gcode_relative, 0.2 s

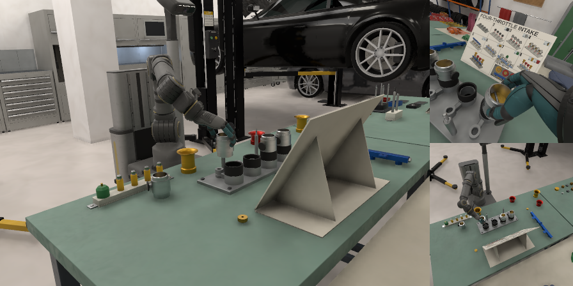R 470 -96 146, -5 49 -87, 99 11 0, 46, tips 13 11 105, 18 70 105, 3 70 105. Base. Camera 1139 -804 419, -68 68 -28, 71 70 -4

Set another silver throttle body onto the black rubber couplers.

G91 G1 X5.3 Y27.6 Z0.2 A0.0 B-0.1 C12.4 S31.4
